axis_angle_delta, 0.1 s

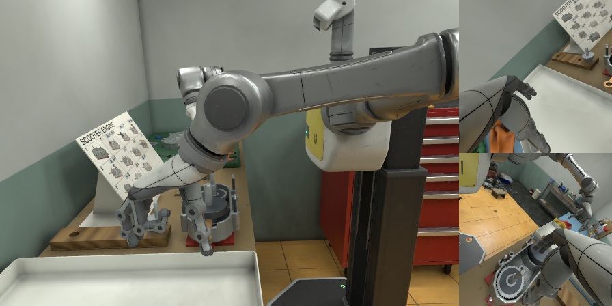R 444 76 969, -1 2 -100, -34 94 2, 91, tips 10 -3 134, 26 104 136, 7 105 135, -11 43 71. L 468 553 983, 1 0 -100, -97 25 -1, 101, tips 9 7 134, 25 -110 136, 7 -109 135, -11 -43 71. Base. Camera 367 969 1243, 2 -96 -30, -100 -1 -4

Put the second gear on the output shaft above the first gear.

right position: 0.0 0.0 0.0; gripper: 9.2; thumb: 0.0 0.0 0.0; index: 0.0 -0.1 0.0; middle: 0.0 0.0 0.0; ring: 0.0 0.0 0.0
left position: 0.0 0.0 0.0; thumb: 0.0 0.0 0.0; index: 0.0 0.0 0.0; middle: 0.0 0.0 0.0; ring: 0.0 0.0 0.0
base: 0.0 -0.1 0.0
